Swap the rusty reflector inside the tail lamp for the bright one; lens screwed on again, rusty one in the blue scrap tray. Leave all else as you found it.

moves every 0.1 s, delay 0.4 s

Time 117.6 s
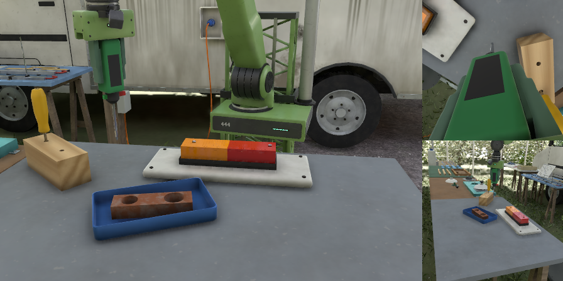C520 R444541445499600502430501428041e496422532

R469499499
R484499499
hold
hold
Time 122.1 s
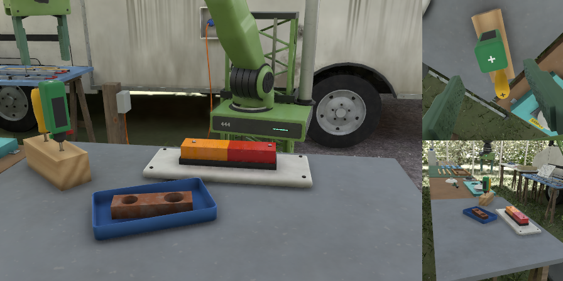C520 R416530443498600502429500429069e481428530

hold
hold
hold
hold
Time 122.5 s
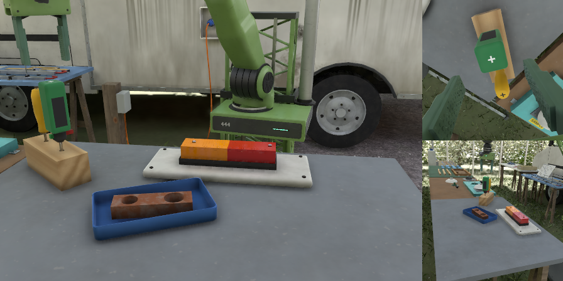C520 R416530443498600502429500429069e481428530

done
